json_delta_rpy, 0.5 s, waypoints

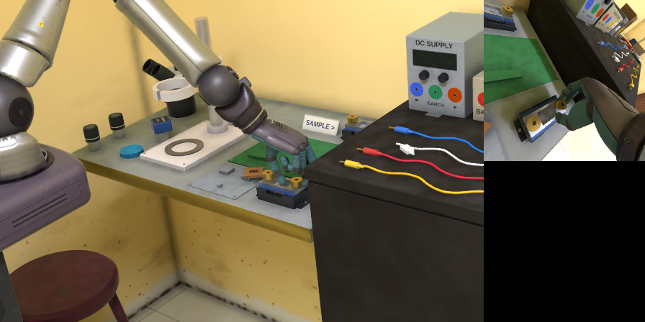R 489 -254 51, 1 0 -100, 53 -85 0, 27, tips 16 28 124, 24 70 126, 7 70 126, -10 40 66, -22 39 59. Camera -593 -1151 742, 66 62 -41, 64 -76 -13

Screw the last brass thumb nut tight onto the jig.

{"arm": {"position": {"x": 4.8, "y": -4.8, "z": -1.9}, "rotation": {"roll": 0.0, "pitch": 0.2, "yaw": -0.2}, "grip": 0.20, "thumb": {"thumb_x": -0.7, "thumb_y": 3.5, "thumb_z": 0.0}, "index": {"index_x": -0.9, "index_y": -7.9, "index_z": -0.3}, "middle": {"middle_x": -0.7, "middle_y": -8.5, "middle_z": -0.9}, "ring": {"ring_x": 0.0, "ring_y": -0.2, "ring_z": -0.7}, "little": {"little_x": 0.1, "little_y": 0.0, "little_z": 0.0}}}
